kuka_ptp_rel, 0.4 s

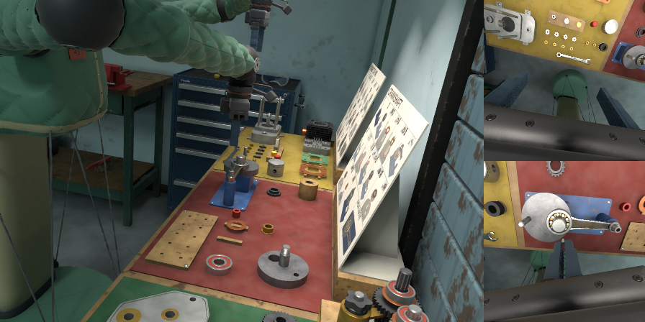R joints 102 42 -106 119 -86 79 -121, 656 -107 145, 0 -1 -100, 29 -96 1, 4. L joints 108 55 -87 120 -73 100 -113, 634 226 362, 0 0 -100, 0 -100 0, 110. Torso joints 689. Base. Camera 848 -1135 475, -15 93 -35, 97 20 11

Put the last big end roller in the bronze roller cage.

R: PTP_REL {A1 -0.23, A2 -0.55, A3 -0.01, A4 -0.17, A5 -0.16, A6 0.01, A7 0.22}
R: GRIP(0.3)
